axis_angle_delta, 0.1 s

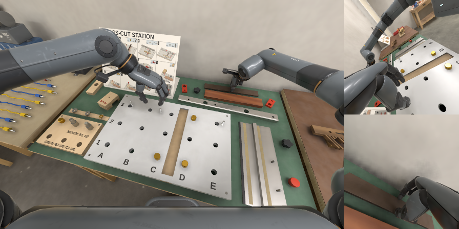R 704 -343 23, -1 -1 -100, 92 -39 0, 10, tips 16 28 123, 25 64 124, 6 44 68, -13 40 60. L 464 73 170, -1 -1 -100, 7 100 -1, 39, tips 17 -19 124, 26 -74 125, 6 -74 125, -15 -74 121. Base. Head 0 53. Camera 123 1 535, 60 0 -80, 0 -100 0

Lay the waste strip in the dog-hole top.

right position: -0.2 0.1 1.5; rotation: 0.01 0.02 -1.00 0.5; gripper: 0.0; thumb: 0.2 1.5 -0.4; index: -0.1 -1.3 -0.4; middle: 0.0 0.0 -0.2; ring: 0.0 0.0 -0.2
left position: 0.1 6.5 -0.5; rotation: 0.11 0.00 0.99 4.5; gripper: 3.9; thumb: -0.1 0.0 0.0; index: 0.0 -0.1 0.0; middle: 0.0 0.0 0.0; ring: 0.0 0.0 0.0
base: 0.0 0.0 0.0
head: 0.1 0.0
